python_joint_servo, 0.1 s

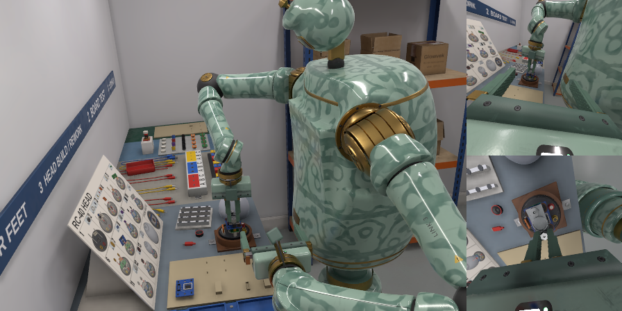R joints 96 36 -122 132 -134 80 -7, 300 -148 93, 0 -1 -100, -100 10 0, 14. L joints -21 60 -10 129 158 -60 93, 243 144 208, 2 -100 -1, -100 -2 0, 110. Torso joints 376. Base. Camera 380 923 718, -8 -92 -37, -99 11 -7
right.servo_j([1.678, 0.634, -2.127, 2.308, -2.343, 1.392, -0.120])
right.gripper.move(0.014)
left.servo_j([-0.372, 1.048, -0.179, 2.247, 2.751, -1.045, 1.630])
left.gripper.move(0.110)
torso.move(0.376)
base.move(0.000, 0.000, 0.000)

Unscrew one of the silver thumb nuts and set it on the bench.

right.servo_j([1.763, 0.579, -2.219, 2.301, -2.284, 1.291, -0.582])
right.gripper.move(0.010)
